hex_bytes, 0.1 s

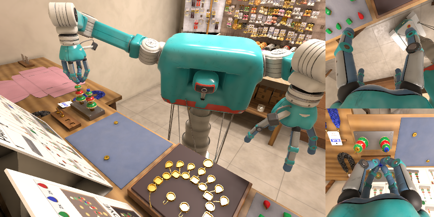R -304 277 634, 1 100 -1, 9 -1 -100, 8, tips 0 -9 123, 11 0 123, 0 12 123, -10 0 123. L 301 310 343, 0 100 1, -97 0 25, 126, tips 0 73 123, 73 0 123, 0 -73 123, -73 0 123. Base. Camera 431, 2 53 85, 100 -3 0

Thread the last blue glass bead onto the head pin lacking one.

790735809800800800FFF800800800800800800800800800800800800800800800800800800000800800800800800800800800800800800800800800800
